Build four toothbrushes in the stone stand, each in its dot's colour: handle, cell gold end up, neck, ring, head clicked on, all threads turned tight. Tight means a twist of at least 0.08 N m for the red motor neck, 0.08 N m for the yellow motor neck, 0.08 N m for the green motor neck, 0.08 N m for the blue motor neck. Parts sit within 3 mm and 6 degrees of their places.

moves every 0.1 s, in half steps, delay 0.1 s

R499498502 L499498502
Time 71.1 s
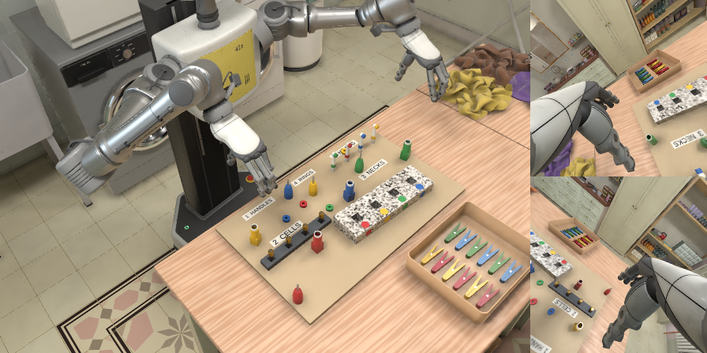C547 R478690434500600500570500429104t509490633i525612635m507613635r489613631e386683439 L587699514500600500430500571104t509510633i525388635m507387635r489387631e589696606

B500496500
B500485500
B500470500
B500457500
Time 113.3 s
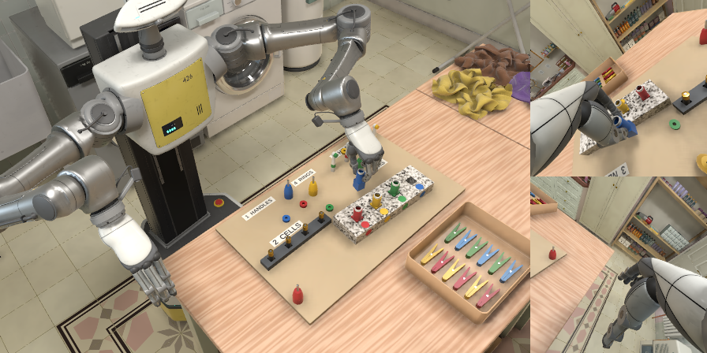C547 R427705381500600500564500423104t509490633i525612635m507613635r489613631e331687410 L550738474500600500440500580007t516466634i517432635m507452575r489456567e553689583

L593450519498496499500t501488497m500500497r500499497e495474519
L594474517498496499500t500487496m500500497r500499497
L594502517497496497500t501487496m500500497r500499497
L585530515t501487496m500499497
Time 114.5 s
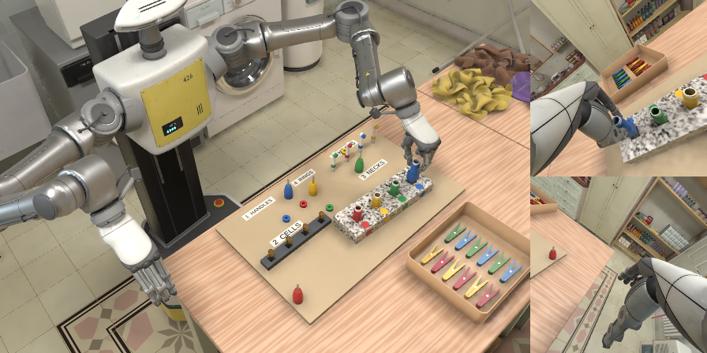C547 R427705381500600500564500423104t509490633i525612635m507613635r489613631e331687410 L586739480501600498436502577008t516466634i517432635m507451568r489453560e553690589

Lt501487496
L499500502500498500500t501487496
L497502503501490498500t501487496
L497506503503482500500t501487496
L499508502503486500500t501487496
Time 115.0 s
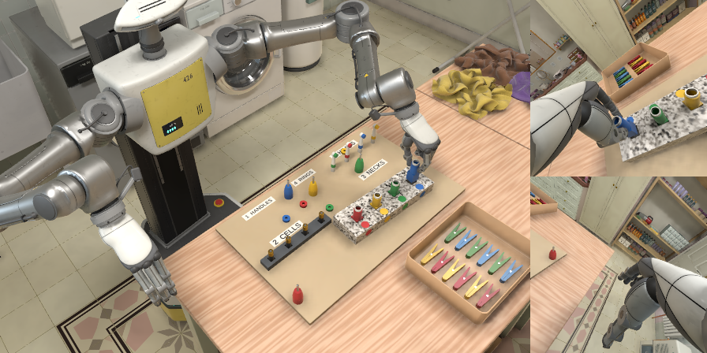C547 R427705381500600500564500423104t509490633i525612635m507613635r489613631e331687410 L586740480502600499432502574008t516466634i517432635m507451568r489453560e553690588

L499508502t501487496
L499508502t501487496
L497508503t501487496
L497510503t501487496
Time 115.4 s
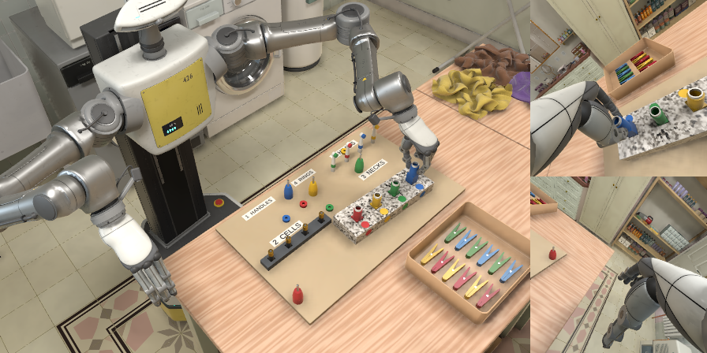C547 R427705381500600500564500423104t509490633i525612635m507613635r489613631e331687410 L586742480502600500429501571008t516466634i517432635m507451568r489453560e553691587

L499510502t501487496
L499510502t501487496
L500510503t501487496
L500510503t501487496
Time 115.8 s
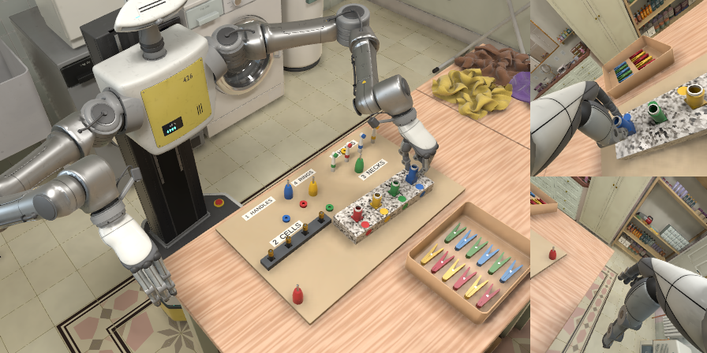C547 R427705381500600500564500423104t509490633i525612635m507613635r489613631e331687410 L586744480501600500429501571008t516466634i517432635m507451568r489453560e553692587

L499510502t501487496
L499510502t501487496e501500493
L499510502t501487496
L500508503t501487496
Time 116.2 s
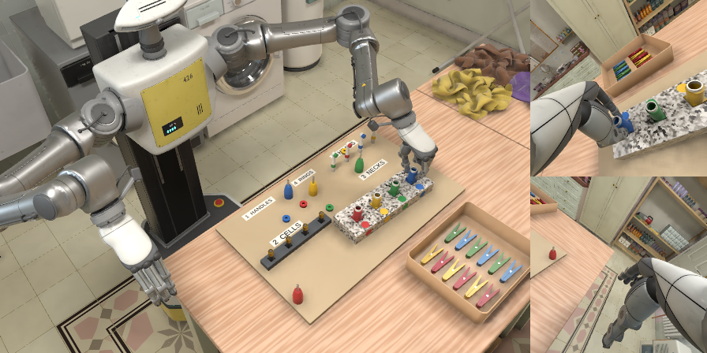C547 R427705381500600500564500423104t509490633i525612635m507613635r489613631e331687410 L586747480501600500429501571008t516466634i517432635m507451568r489453560e553693587

L497508503t501487496
Lt501487496
L499500502t501487496
L500500503t501487496
Lt501487496
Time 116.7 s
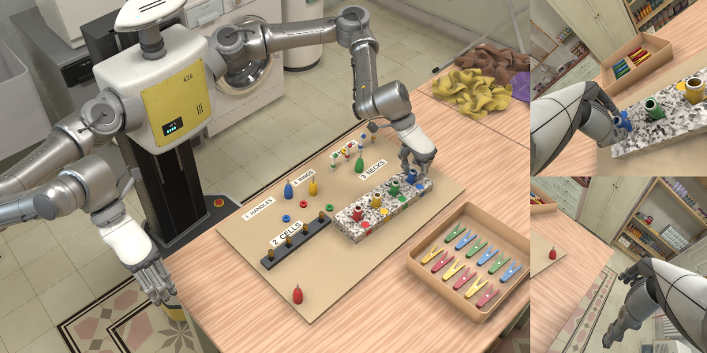C547 R427705381500600500564500423104t509490633i525612635m507613635r489613631e331687410 L586748480502600500429501571008t516466634i517432635m507451568r489453560e553693587

Lt501487496
Lt501487496
Lt501487496
L500502503t501487496
Lt501487496
Lt501487496
Lt501487496
Lt501487496
Lt501494498i501506498
Lt500499500i500500501
L500500503500502500500t500501500i500499500
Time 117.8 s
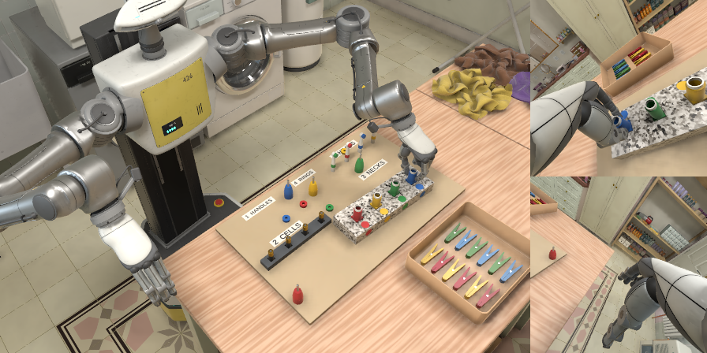C547 R427705381500600500564500423104t509490633i525612635m507613635r489613631e331687410 L586748480502600500429501571008t516466634i517432635m507451568r489453560e553694587

hold
L499500502499502502500t500501500i500500499
L499500502499504502500t500501500i500499500
L499498502t499505500i500495500m500500501r500500501
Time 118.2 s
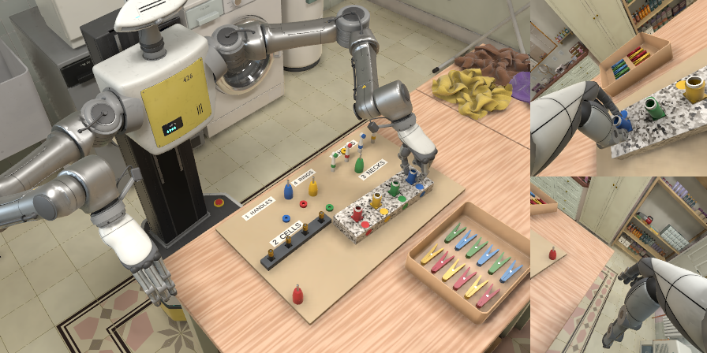C547 R427705381500600500564500423104t509490633i525612635m507613635r489613631e331687410 L586749480501600500430501572011t516468634i517430635m507451568r489453560e553694587

L499496502t499507500i500494500m500501506r500502505
L499486502500502500500t499505500i499496500m500502508r500503507
L499472502i499498500m499502508r500503507
L493454499m499500506r500501506
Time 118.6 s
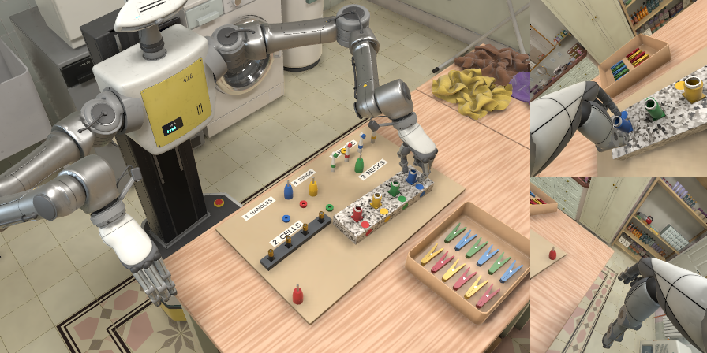C547 R427705381500600500564500423104t509490633i525612635m507613635r489613631e331687410 L586747480501600500432501573019t515474634i517425635m507453575r489456566e553693588

L481438492m500500502
L456442477m500500502
L428466462m500500502r500500501
L411488451e503500448
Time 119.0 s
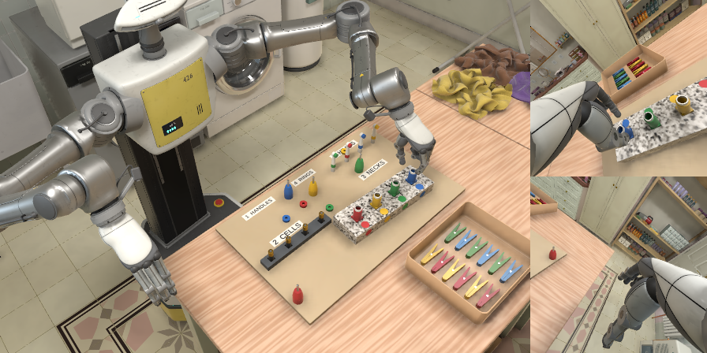C547 R427705381500600500564500423104t509490633i525612635m507613635r489613631e331687410 L580737477501600499432501573019t514474634i516424635m507454579r489457570e553689586

L406498447500498500500m500499501e503502443
L405502449e501504439
L405506449e499508435
L405504449e495508427
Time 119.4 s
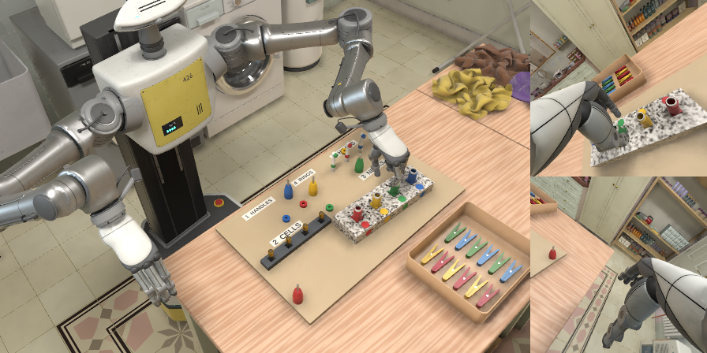C547 R427705381500600500564500423104t509490633i525612635m507613635r489613631e331687410 L561737466501600500431501572020t514475634i516424635m507453580r489457571e553689576

L405502449e492506421
L407502450e489506422
L407502450e484504418
L407504450
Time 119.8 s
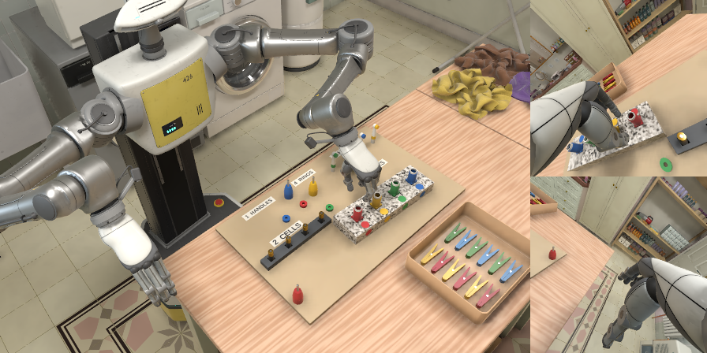C547 R427705381500600500564500423104t509490633i525612635m507613635r489613631e331687410 L541738454501600500431501572020t514475634i516424635m507453580r489457571e552690561

L405504449
L405504449
L407504450499498502500
L408504451e460504410
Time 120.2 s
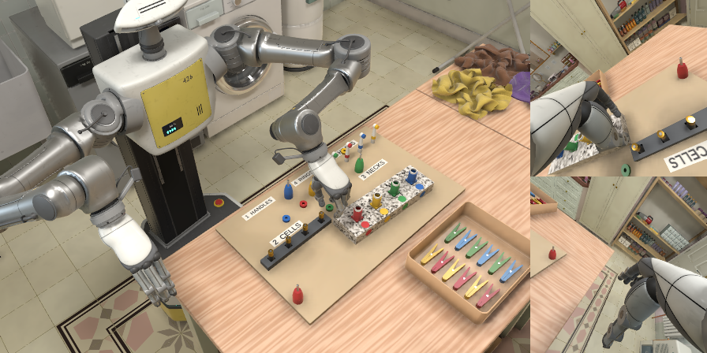C547 R427705381500600500564500423104t509490633i525612635m507613635r489613631e331687410 L521739443501600500431501572020t514475634i516424635m507453580r489457571e547691544

L407502450e454500411
L407502450500500500500e448502411
L407506450e446502417
L411506451
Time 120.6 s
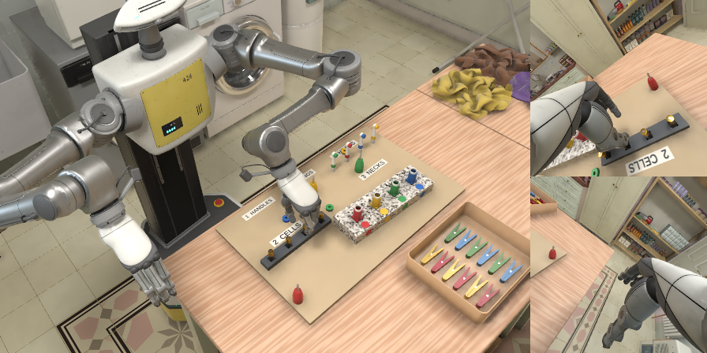C547 R427705381500600500564500423104t509490633i525612635m507613635r489613631e331687410 L502740432501600500430500571020t514475634i516424635m507453580r489457571e539692526

L419514457
L437520469
L463526483
L482520493499500502500
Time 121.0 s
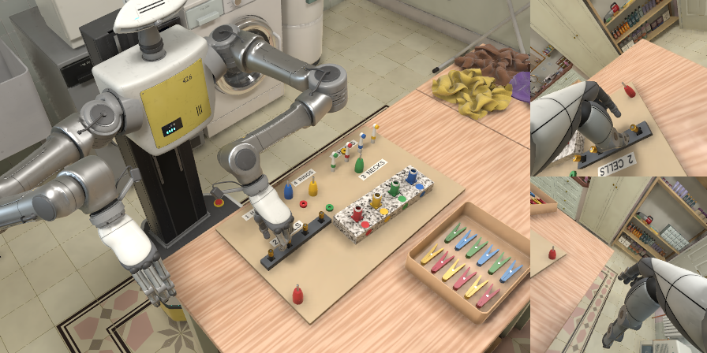C547 R427705381500600500564500423104t509490633i525612635m507613635r489613631e331687410 L487743423501600500430500571020t514475634i516424635m507453580r489457571e528693512

L494510501
hold
hold
hold
hold
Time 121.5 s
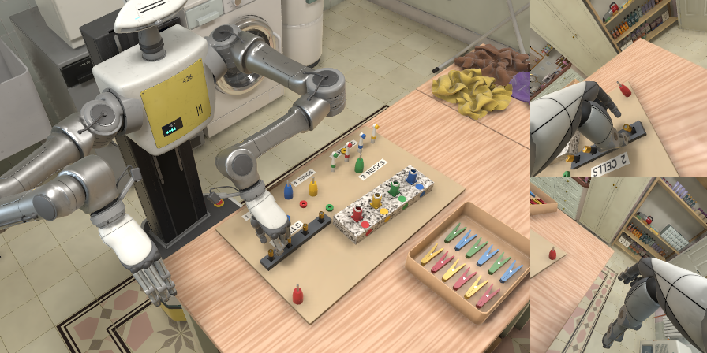C547 R427705381500600500564500423104t509490633i525612635m507613635r489613631e331687410 L485746423500600500430500571020t514475634i516424635m507453580r489457571e526695510

hold
L502496504
hold
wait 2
L499506502
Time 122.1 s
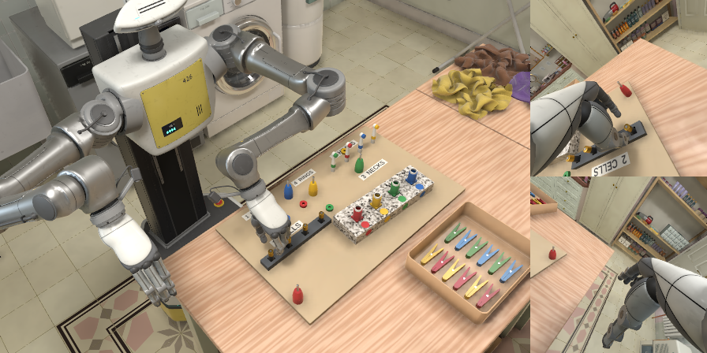C547 R427705381500600500564500423104t509490633i525612635m507613635r489613631e331687410 L486745423500600500430500571020t514475634i516424635m507453580r489457571e526695510

L500514500
L502522501
L500524503
L500522503
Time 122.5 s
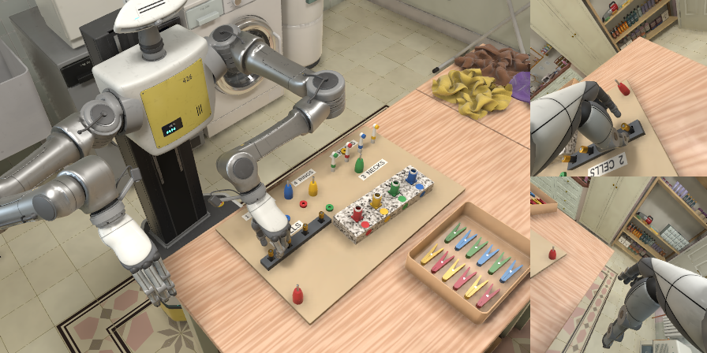C547 R427705381500600500564500423104t509490633i525612635m507613635r489613631e331687410 L486749422500600500430500572020t514475634i516424635m507453580r489457571e526697510

L500514503
L500506503
hold
hold
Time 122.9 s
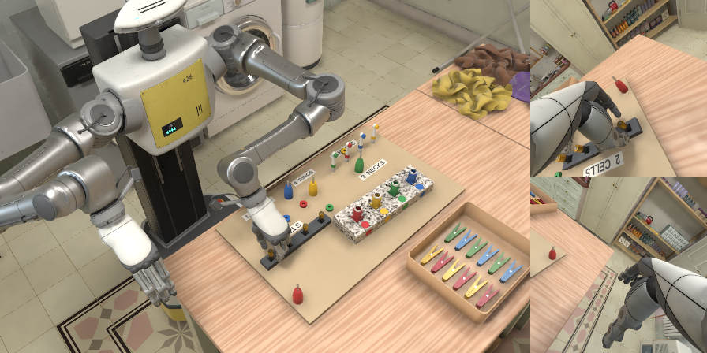C547 R427705381500600500564500423104t509490633i525612635m507613635r489613631e331687410 L486752422500600500430500571020t514475634i516424635m507453580r489457571e526700510

hold
L502498504500498500500t501497500i500503500
Lt501496500i500504500
L500498503500498500500t501496500i500504500
L500496503500498500500t501497500i500504500
Lt501497500i500504500
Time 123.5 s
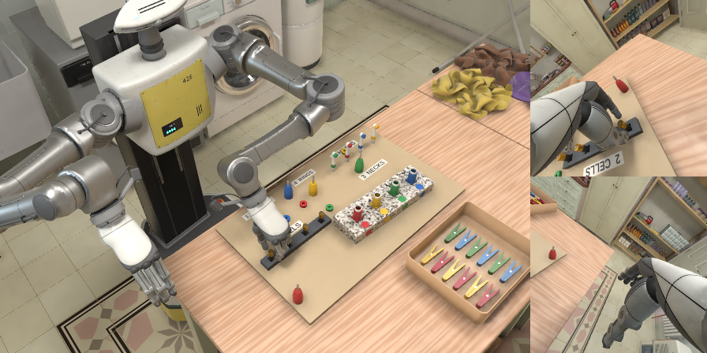C547 R427705381500600500564500423104t509490633i525612635m507613635r489613631e331687410 L486752423500600500429500571014t515471634i517427635m507453580r489457571e526700510

L500498503500498500500t501497500i500505500
L500498503500496500500t500497500i500505500
Lt500497500i500505500
L500498503498498499500t500497500i500505500
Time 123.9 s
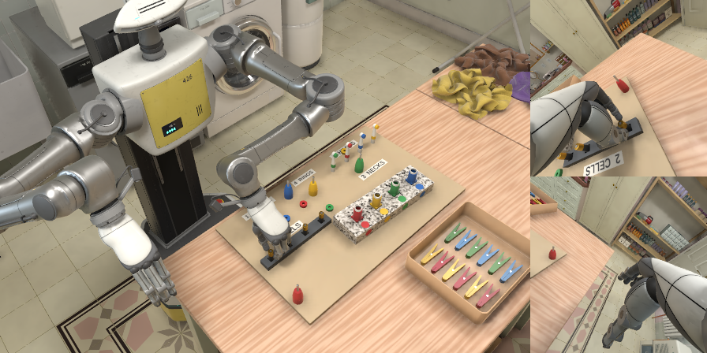C547 R427705381500600500564500423104t509490633i525612635m507613635r489613631e331687410 L486752423500600500428500569008t516467634i517433635m507453580r489457571e526700509

L500498503498498499500t501497500i501505500
L497498503500498500500t501497500i501505500
L499496502500498500500t500501500i500501499e495494496
L500482503500498500500t500496499i500505498m500500499e498484496
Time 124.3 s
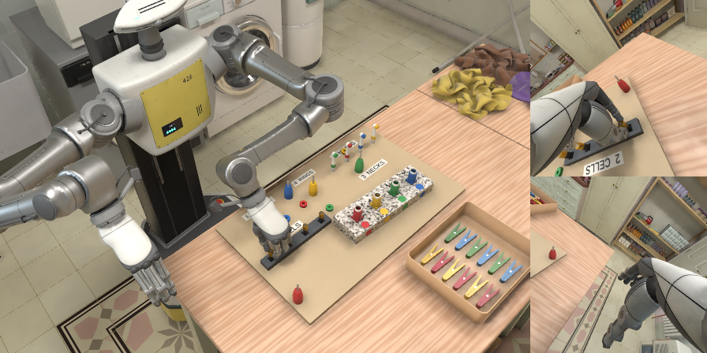C547 R427705381500600500564500423104t509490633i525612635m507613635r489613631e331687410 L486752423500600500427500568003t516465634i517437636m507453580r489457571e525700509

L503464505t501491498i501509497m500500496r500500497
L518444512t501488497i502510497
L539430522t501489497m500500497r500500497
L566434533500502500500t501492498i501507498m500500497r500500497
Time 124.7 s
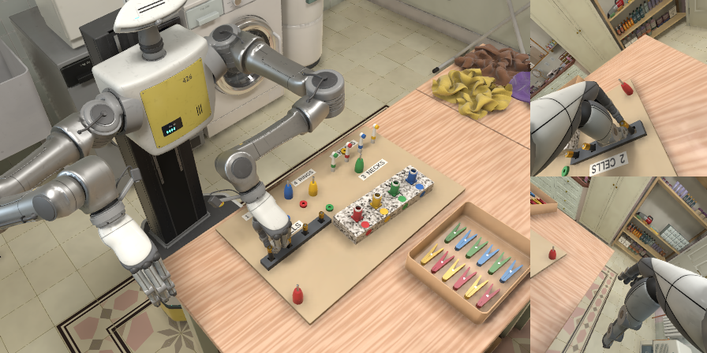C547 R427705381500600500564500423104t509490633i525612635m507613635r489613631e331687410 L487745423500600500426500568002t516464634i517439635m507453577r489457569e526695510

L584448543t500496499i500504499m500500497r500500497e552470566
L596464547498502499500t500496499m500500497r500499497
L600472548498502499500t501495498i501505498m500500497
L600476548498504499500r500499499
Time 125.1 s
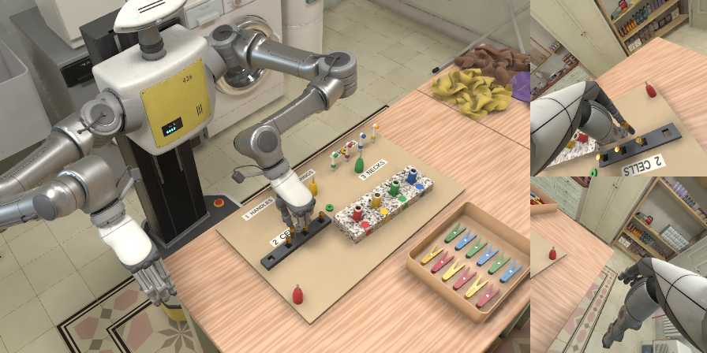C547 R427705381501600500564500423104t509490633i525612635m507613635r489613631e331687410 L503734431501600499427501568002t516464634i517439635m507452573r489456565e536689523

L602476549t501494498i501506498r500499499
L602476549t501492498i501507498m500500498r500499498e537490579
L600478548500502500500t501491498i501508498m500499498r500499498e531488576
L596482547t501490497i501509497m500499497r500499498e526494573
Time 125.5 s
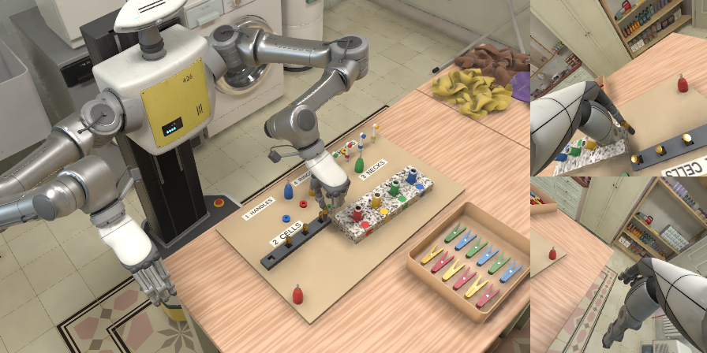C547 R427705381500600500564500423104t509490633i525612635m507613635r489613631e331687410 L524730440501600498428502570001t516464634i517439635m507452571r489455563e546688540

L586490544500502497500t501489497i502510496r500499498e521502563
L562504532t501490497e513506541
L535516518t501490497e508512525
L514518509t501490497e504514508
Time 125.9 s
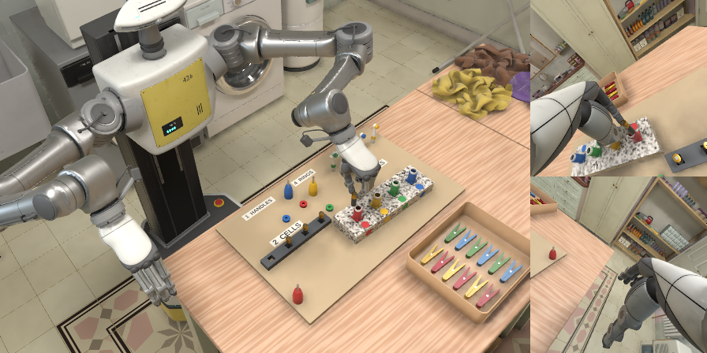C547 R427705381500600500564500423104t509490633i525612635m507613635r489613631e331687410 L542728448502600498430503571001t516463634i518440635m507451568r489454561e550687553

L503510505t501493498i501506498e502510501
L500502503t501496499i500503499m500500501r500500501e500504497
Lm500501502r500501502e500502497
Li500504499m500501503
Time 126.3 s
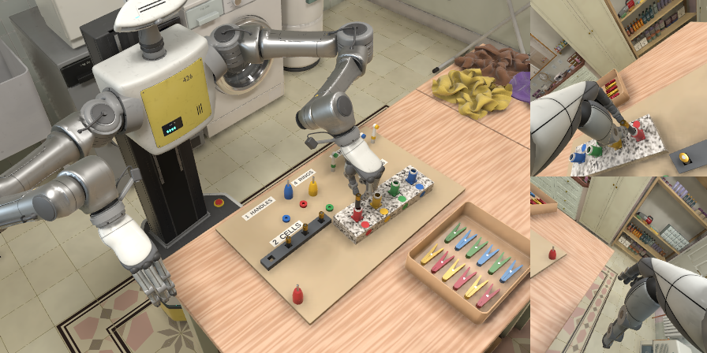C547 R427705381500600500564500423104t509490633i525612635m507613635r489613631e331687410 L544731449502600498430503571002t516463634i518439635m507451568r489454561e551688555

Lr500501502
hold
hold
L499500504494502501500
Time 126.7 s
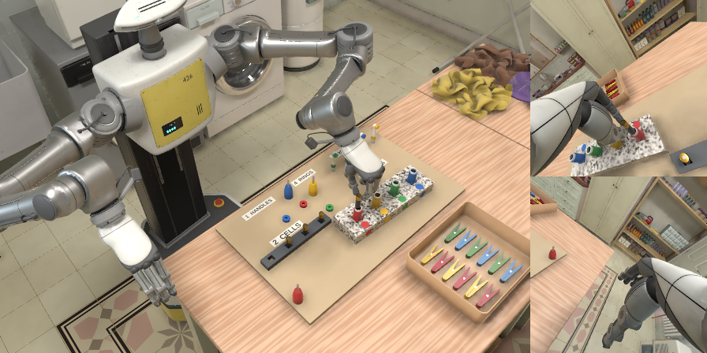C547 R427705381500600500564500423104t509490633i525612635m507613635r489613631e331687410 L544731449502600498430503571001t516463634i517439635m507452571r489455563e551688555

L501502508487502500500
L502504510486500499500
L504506508
L500508503
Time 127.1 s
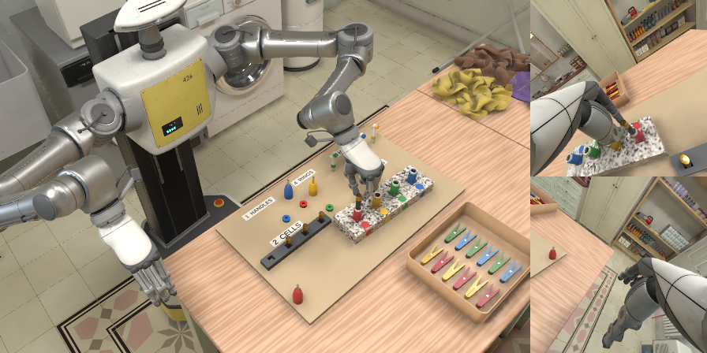C547 R427705381500600500564500423104t509490633i525612635m507613635r489613631e331687410 L544732450503600491430508571001t516463634i517439635m507452571r489455563e552691558

L499510502
L500510503
L500510503t500498500i501503499
L499510504t499504501i499497501m500501509r500502508
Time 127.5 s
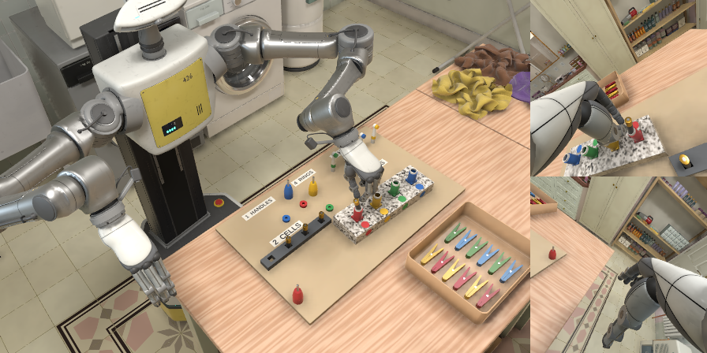C547 R427705381500600500564500423104t509490633i525612635m507613635r489613631e331687410 L544734450503600491430508571000t517459633i518443634m507452571r489455563e552692559

Lt500501502i500500502
L500500503t500499501
L500498503t501496501i501504500
Lt501495500
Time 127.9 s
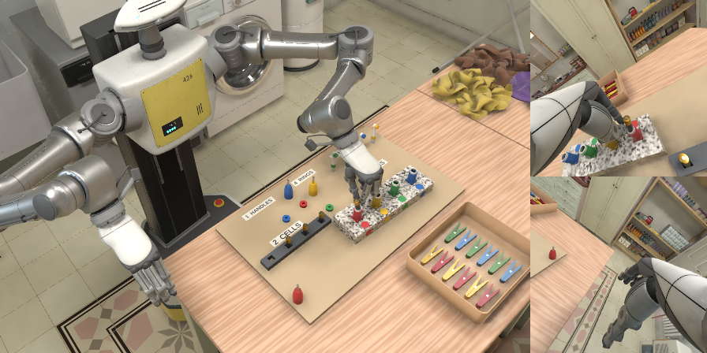C547 R427705381500600500564500423104t509490633i525612635m507613635r489613631e331687410 L544735450503600491430508571000t517460634i518442636m507453580r489457571e552693559

Lt501495500
Lt500496499i500505499
L500502503t501492497i501509497m500500498r500499498
L500506503t501488495i502514495m500500496r500500497
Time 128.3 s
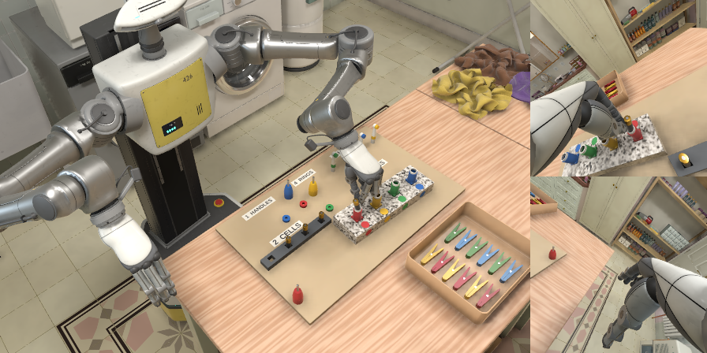C547 R427705381500600500564500423104t509490633i525612635m507613635r489613631e331687410 L544735450503600491430508571000t517457635i518444636m507453580r489457571e552693559

L499510504t501488496r500500497
L499510504t501489496m500500496r500500497
L499512502t501491497i502508497m500500497r500500497
L499512502t501492498i501506498m500500497r500500497
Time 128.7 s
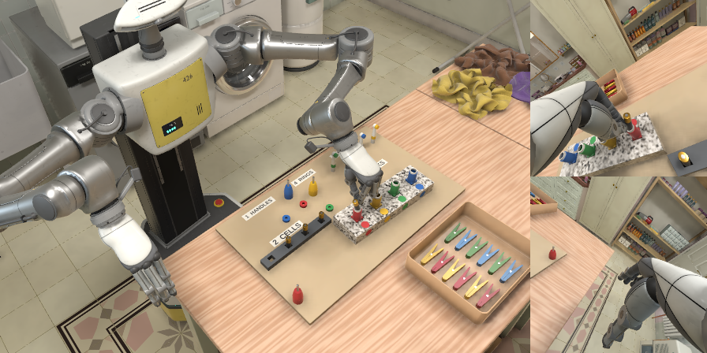C547 R427705381500600500564500423104t509490633i525612635m507613635r489613631e331687410 L544737450503600491430508571000t517457634i518446635m507453575r489456567e552694559

L499512502t500494499i500503499m500499498r500499498
L497512503m500500501r500499500
L497512500t501495498i501502499m500500503r500500502
L497512500t502486495i503514494m500500501r500500501
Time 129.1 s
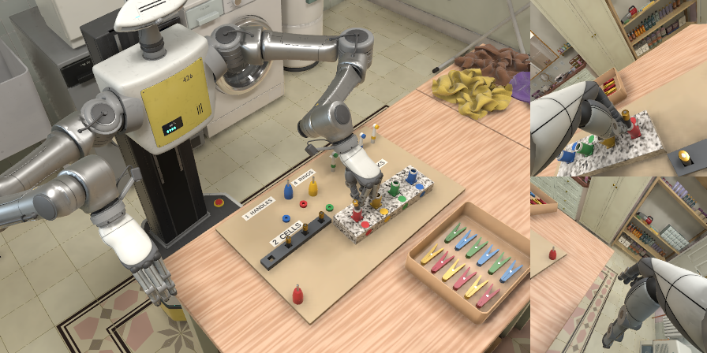C547 R427705381500600500564500423104t509490633i525612635m507613635r489613631e331687410 L544740450503600491430508571000t517458635i518445635m507453574r489456565e552696559

L497512500t502486495m500500497r500499498
L497498500t500495499i499502500
L493496499m500500499r501500500
Lt501488496i500510496
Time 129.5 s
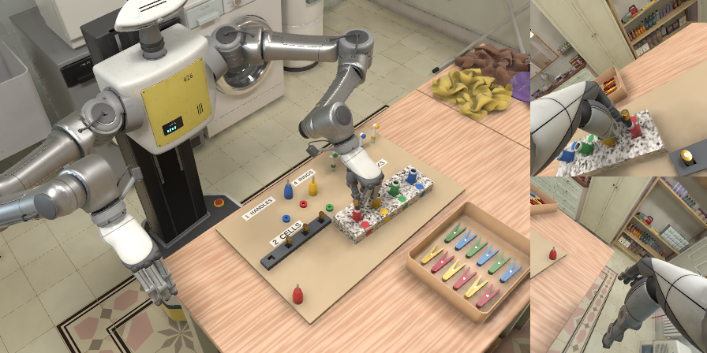C547 R428705381500600500564500423104t509490633i525612635m507613635r489613631e331687410 L545740450503600491430508571000t517457635i519445636m507453572r489455564e552697559

Lt502486495i503515494m500499499r500500499
Lt502486495m500499498r499499497
Lt501497499i499500500m499500500r499500499
L488496498t501486495i499514494m500501502r500500502
